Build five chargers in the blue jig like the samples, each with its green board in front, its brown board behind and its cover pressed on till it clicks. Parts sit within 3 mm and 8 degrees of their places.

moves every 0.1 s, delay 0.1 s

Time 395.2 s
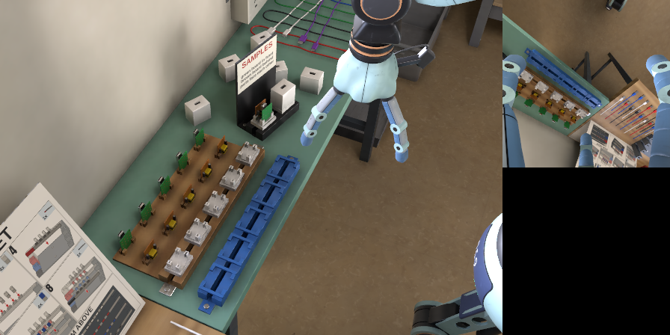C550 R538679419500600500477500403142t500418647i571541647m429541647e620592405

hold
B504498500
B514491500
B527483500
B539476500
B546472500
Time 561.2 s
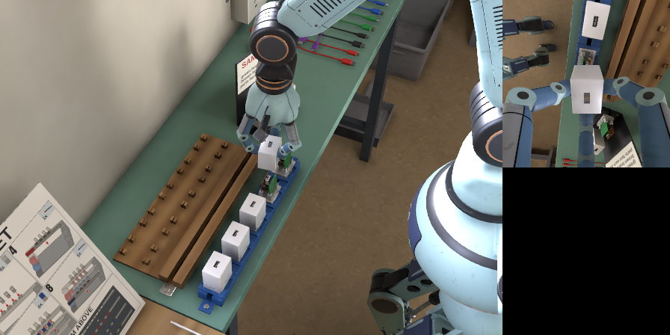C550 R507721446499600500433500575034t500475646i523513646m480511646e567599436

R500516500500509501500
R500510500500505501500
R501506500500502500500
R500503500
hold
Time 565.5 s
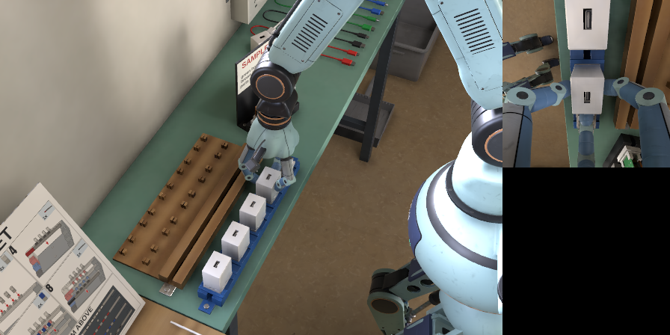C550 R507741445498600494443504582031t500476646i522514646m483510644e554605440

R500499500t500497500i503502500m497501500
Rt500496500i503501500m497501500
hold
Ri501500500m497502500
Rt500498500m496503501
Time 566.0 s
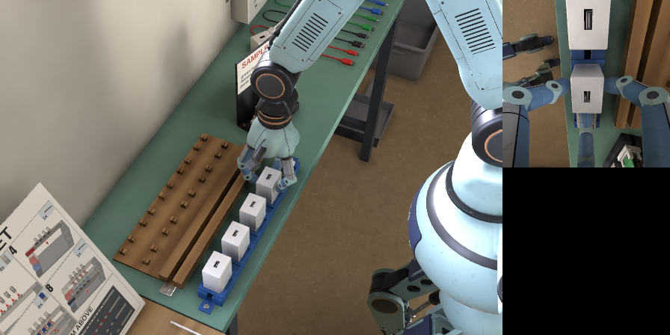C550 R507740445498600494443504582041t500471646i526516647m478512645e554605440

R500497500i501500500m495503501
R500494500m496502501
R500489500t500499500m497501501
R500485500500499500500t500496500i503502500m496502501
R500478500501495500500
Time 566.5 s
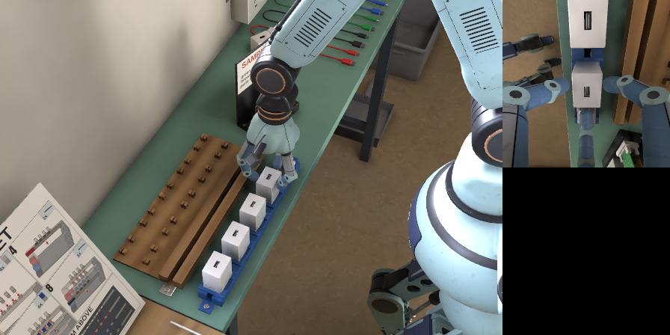C550 R507736445498600494442504581048t500468646i528516647m473516646e558603439

R500471500502490500500i502501500
R500462501502485500500
R500456505502483500500
R500458514502482500500
R499461524502481500500
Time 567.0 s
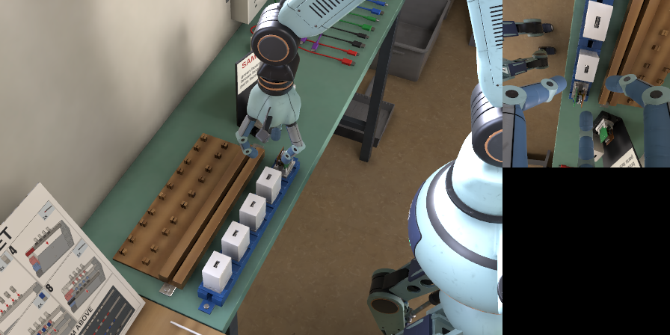C550 R507716448498600497422500563053t500465646i530517647m471517646e572597436

R499469533503481500500
R499476540503481500500
R499484544503482499500
R499490546503482499500
R499495547503481499500
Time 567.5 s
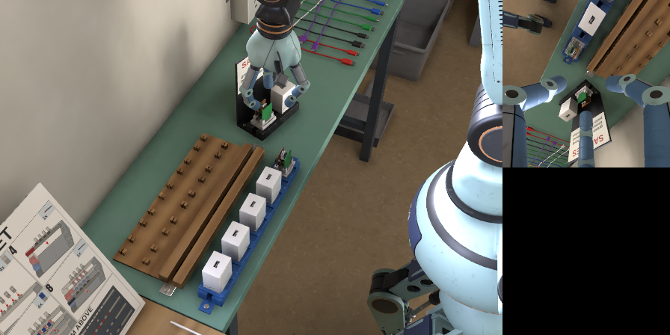C550 R506704467498600500407498536053t500465646i530517647m471517646e576596438

R499498547503481499500
R500499548503481499500
R500500548503481499500
R499501547503482499500
R499501548504482499500
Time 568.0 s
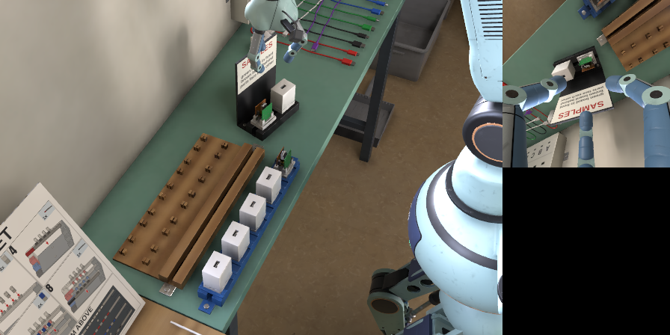C550 R506703495499600504400499497053t500465646i530517647m471517646e569600448

R499501548504481499500
R499501548503481499500
R499501548503481499500
R500501548503482498500
R500501547503482498500
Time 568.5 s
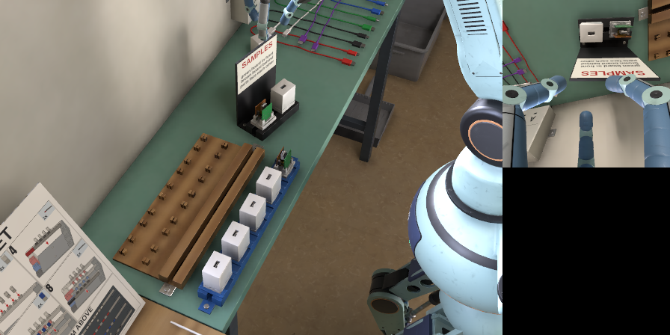C550 R506703521499600508407502463053t500465646i530517647m471517646e562606460

R499503547503482498500
R499506550503486499500
R499511551502492499500
R499518550502496500500
R499526546
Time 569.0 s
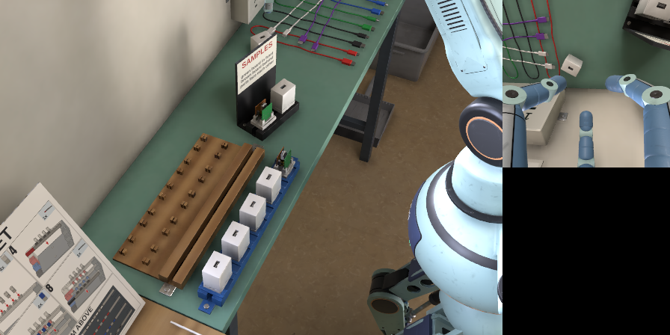C550 R505707548499599511417506444053t500465646i530517647m471517646e556618476

R500536536
R500546526
R500551514
R499550505
R499541500
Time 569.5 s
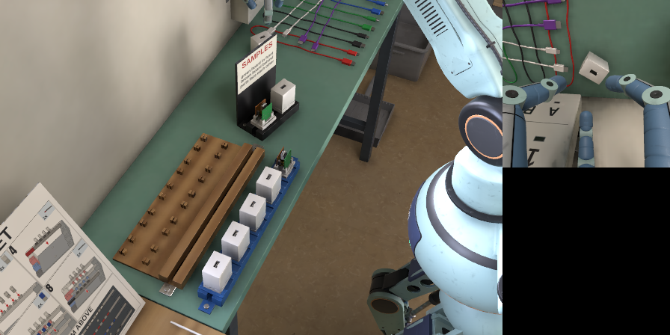C550 R505728560499599511417506444053t500465646i530517647m471517646e552630488

R500531499
R500519499
R500510499500500500500
hold
hold
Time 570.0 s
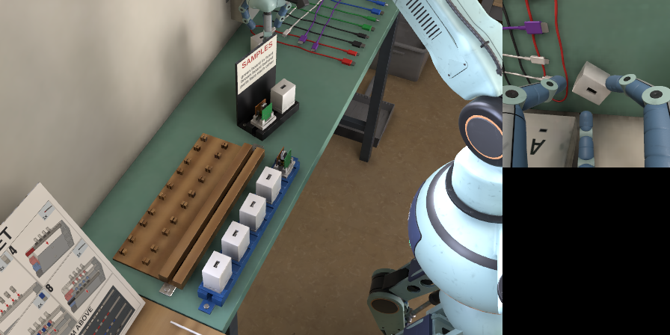C550 R505740560499599512417506444053t500465646i530517647m471517646e550636491

hold
R499504500
R498508500
R499510500
R500510500
R500509500
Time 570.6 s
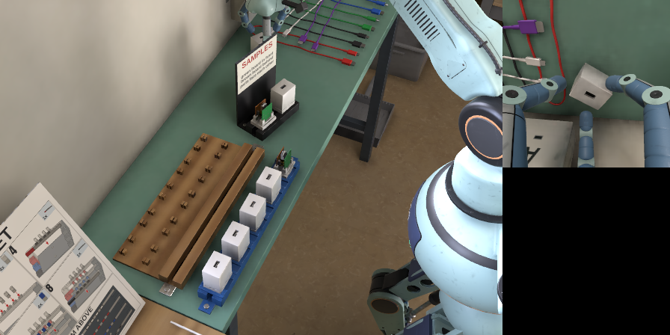C550 R504744560499599512417506444053t500465646i530517647m471517646e549638491

R500509500t500504500i496497500m504498500
R500506501
R500504500t500504500i495498500m504498500
Rt500504500i495498500m504498500
Rt500504500i495498500m504498500
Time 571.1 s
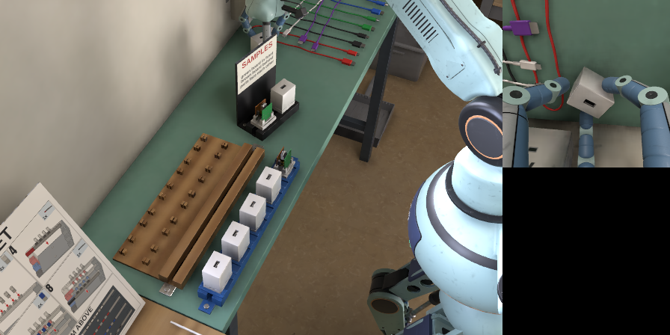C550 R504747560499599512417506444042t500470646i525514647m475514646e548640492

R500501500t500504500i495497500m504498500
Rt500504500i500500499m499500500
Rt500504500i500500499m500501499
Rt500502500
Rt500503499i492496498m508496498
Rt500507497i486492495m513492495
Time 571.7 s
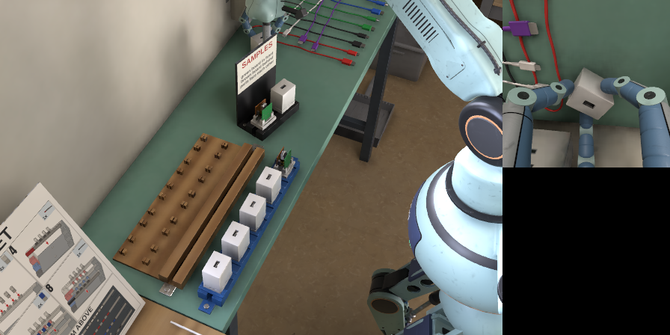C550 R504747560499599512417506444036t500476646i523513646m476513646e548640492

R500499500m512493496
R500496500i488494496
R500491500i489495496
R500482500500499500500
R500472501500497500500
R500459501500496500500
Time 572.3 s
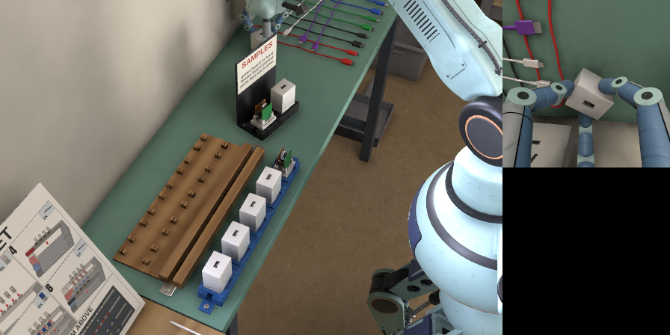C550 R504743560499599512418506444035t500476646i522512646m477512646e549638491

R500451500500495500500
R500446499500495500500
R500445497499495500500i488495495m512495496
R501448488499494500500t500508497i487494495m513495496
R502453477499494500500t500509496i485493494m515494494
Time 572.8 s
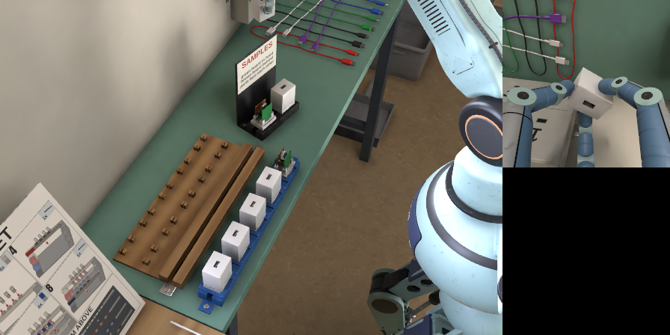C550 R505717559497599512423506437034t500476646i522512646m477512646e554627485

R503461463499495500500t500510496i484493493m516493493
R504471454500495500500
R505481449500495500500i483493493
R505488445499494499500
R506494444499494499500
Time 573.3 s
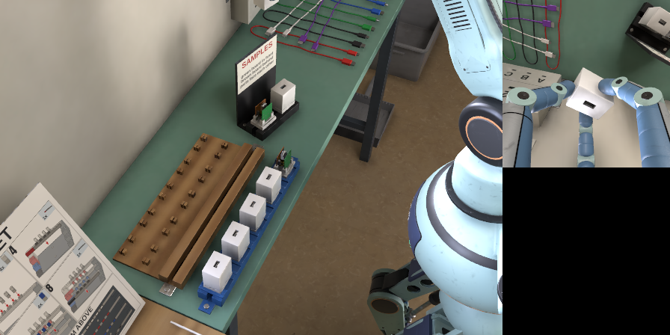C550 R507698536496599512430505428034t500477646i522512646m477513646e563607464

R505498444499495500500
R505499444499495500500
R505500444499494500500
R505500444499494500500
R505501444499495499500
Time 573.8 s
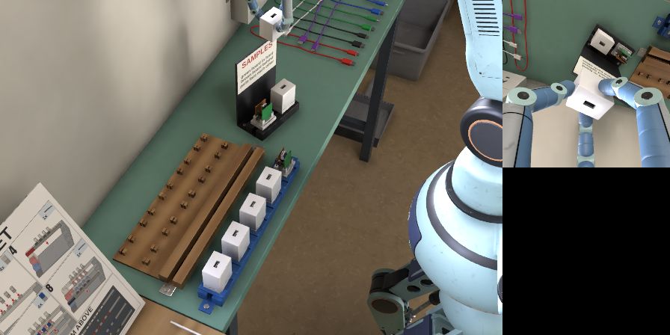C550 R509697509495599511438505422034t500477646i522512646m477513646e571599449

R506502444499495499500
R505505444499494500500
R505510445499494500500
R505516447499494500500
R504526453498495500500
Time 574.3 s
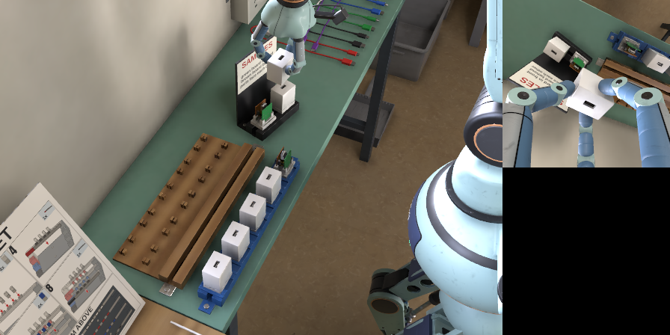C550 R513700477494599511447506415034t500477646i522512646m477513646e584594436

R503536460498495500500
R502545474499494500500
R501548486499495500500
R501541494499496500500
R501529498500497501500
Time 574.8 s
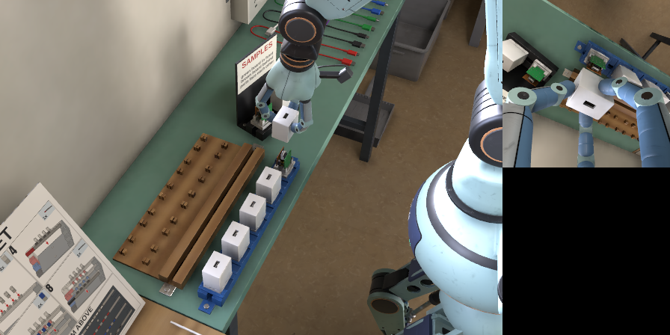C550 R514719462493599509455505411034t500477646i522512646m477513646e576596437

R501517500
R500508500
R500503500t500507497i485495494m514495495
Rt500506498i487496495m511496496
hold
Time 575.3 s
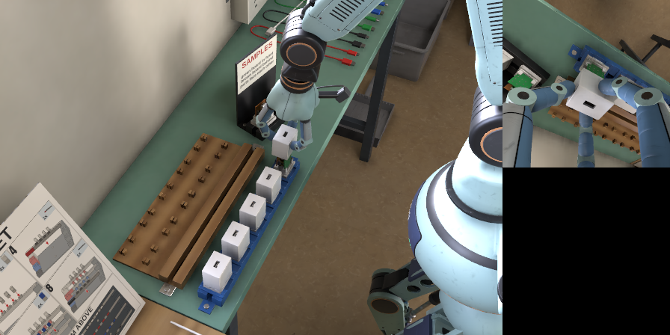C550 R514728461492599509457505410034t500477646i522513646m477513646e570598439

Rm512496496
R500500500499500500500t500507497i485495494m515494495
R500501500496499500500t500512495i480491491m520491491
R500503501494499501500i479491490m521491491
R500504501m521491490
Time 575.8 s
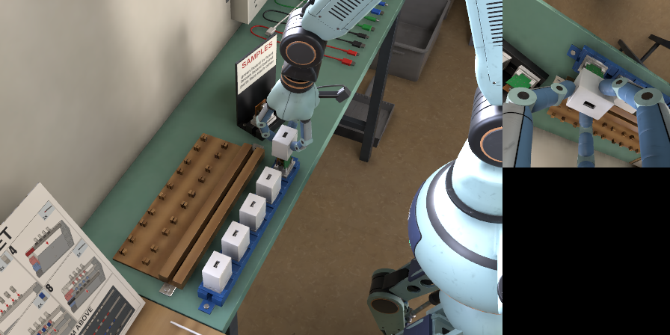C550 R514728461492600505458501409034t500478645i522513646m477513646e570598440

R500505500
R500505500
R500505500
R500505500
R500505500
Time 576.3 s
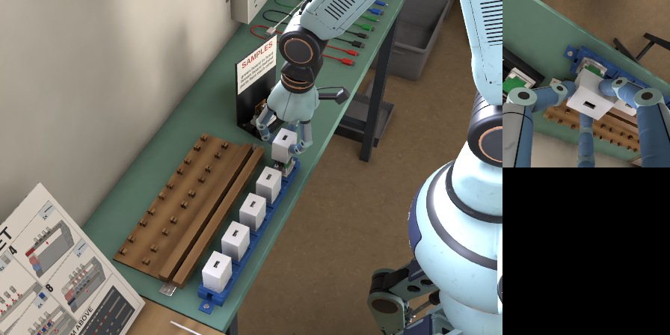C550 R514731461491600503458499409033t500478645i522513646m477513646e567599441

R500505500
R500506500
R500505500
R500505500
R500505500
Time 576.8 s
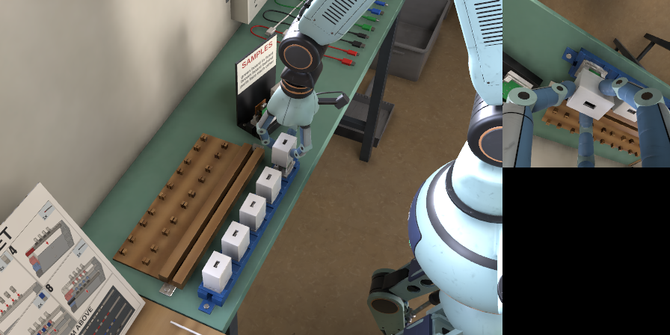C550 R514734461491600503458499409033t500478645i522513646m477513646e565600442

R500505500
R500505500
R500505500
R500505500
R500505500
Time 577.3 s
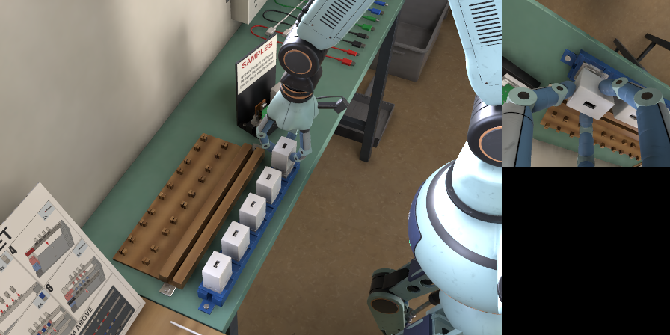C550 R514737461491600503458499409033t500478645i522513646m477513646e563601443

R500505500
R500505500
R501505500m521492491
R501505500
R500506500
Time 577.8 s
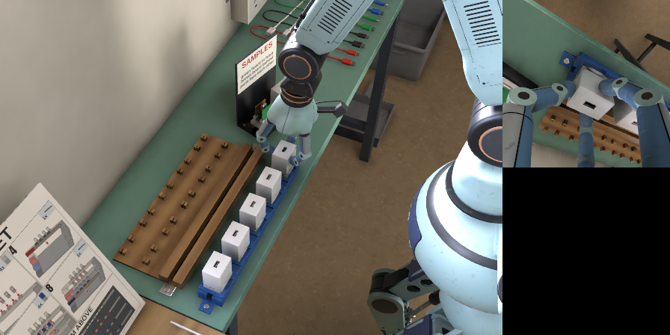C550 R514739461491600503458499409033t500478645i522513646m477513646e560602444

R500506500
R500507500t500513495i476489488m524490489
R500510500t500514494i474488486m526488487
R500511500t500516492i471487484m529487484
R500512500t500517492i474484485m526484485
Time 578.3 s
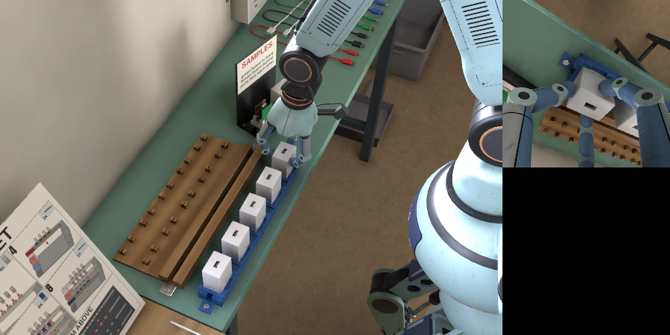C550 R514741461491600503458499409032t500479645i521513646m477513646e559603444

R499500500500500500500
Rm526485486
hold
hold
hold
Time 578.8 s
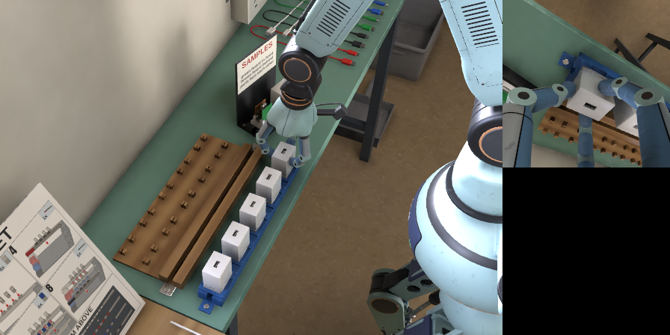C550 R514740461491600503458499409032t500478645i521512646m477512646e560603444

hold
R501500500t500510496i485492493m515492493
R501499500t500501500i498499500m502499500
Rt500498500i502501500m499501500
Rt500496500i503502500m497502500
Rt500496500i503501500
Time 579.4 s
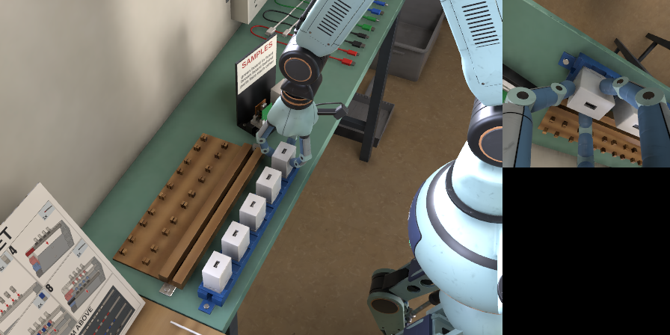C550 R514740461491600503458499409037t500476645i524513646m475513646e560603444

Ri502501500m498501500
Rt500498500
R500499500t500497501i502501500m499501500
R500497500t500497501
R500494500t500497501i501501500m500501500
R500489500m500501500
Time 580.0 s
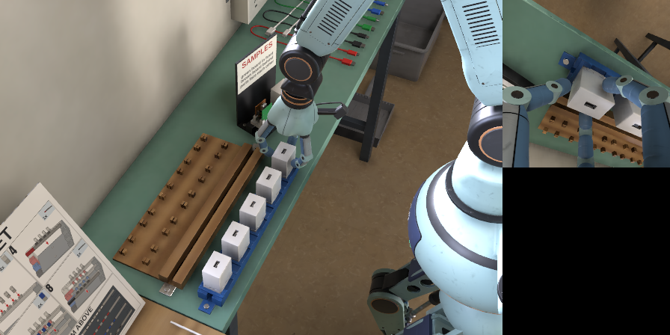C550 R514740461491600503458499409045t500471646i527515646m473515646e561602444

R500484500t500493500i505503500m495504500
R500476500499500498500t500493500i506504500m494504500
R499466500499500497500
R499456500498500496500
R500450500498500495500t500499500
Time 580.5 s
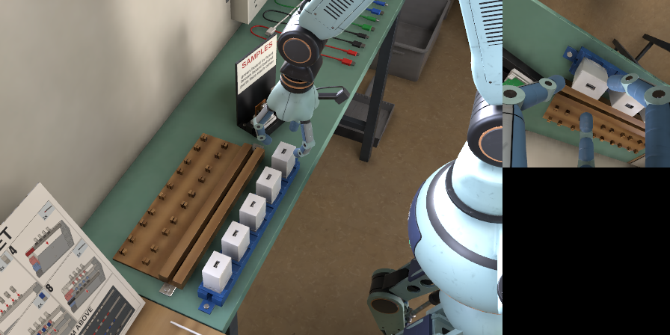C550 R514728461493600503458499409058t500463646i532518646m468519646e569598440

R502454500498500495500
R503464499499500496500
R503480498499500497500
R504494498
hold
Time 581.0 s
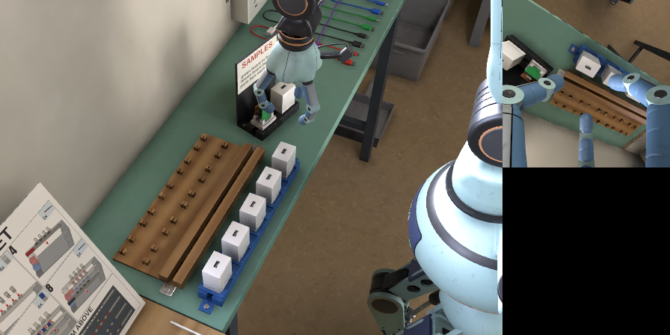C550 R516708461499600500457500409060t500462646i533519646m467519646e582594436

hold
hold
hold
hold
hold
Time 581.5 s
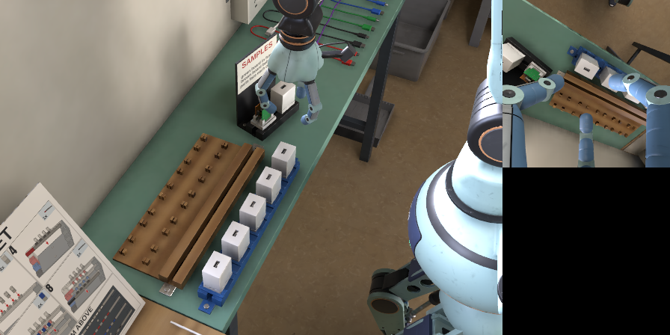C550 R516708460500600500458500409060t500462646i533519646m467519646e582594436

hold
hold
hold
hold
hold
